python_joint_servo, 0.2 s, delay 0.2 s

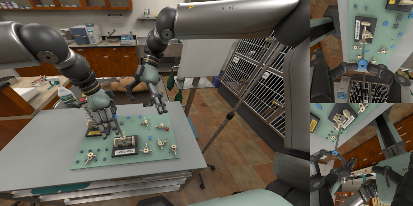R joints 132 24 -116 96 -48 71 -45, 434 -5 369, -47 40 -79, -66 -75 1, 42, tips 0 -31 129, 23 102 129, 0 29 130, -23 102 129. L joints 129 38 -108 115 -68 35 -9, 457 106 287, -5 -24 -97, 100 -4 -4, 17, tips 0 20 129, 23 -90 139, 0 -14 131, -23 -83 143. Torso joints 782. Base. Camera 138 -14 635, 73 -13 -67, -18 -98 0
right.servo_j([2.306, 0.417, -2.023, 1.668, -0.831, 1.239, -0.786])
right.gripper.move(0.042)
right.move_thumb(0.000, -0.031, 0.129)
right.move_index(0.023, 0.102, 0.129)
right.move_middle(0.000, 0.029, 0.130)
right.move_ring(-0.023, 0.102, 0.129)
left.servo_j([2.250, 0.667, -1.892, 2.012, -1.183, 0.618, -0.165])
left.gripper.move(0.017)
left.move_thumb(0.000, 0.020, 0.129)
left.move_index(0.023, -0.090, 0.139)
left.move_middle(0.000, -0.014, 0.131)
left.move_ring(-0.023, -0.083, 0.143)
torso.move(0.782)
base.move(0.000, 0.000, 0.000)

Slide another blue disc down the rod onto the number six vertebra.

right.gripper.move(0.043)
left.servo_j([2.228, 0.672, -1.898, 2.026, -1.172, 0.589, -0.161])
left.gripper.move(0.001)
left.move_thumb(0.000, 0.016, 0.127)
left.move_index(0.023, -0.092, 0.138)
left.move_middle(0.000, -0.009, 0.128)
left.move_ring(-0.023, -0.083, 0.142)
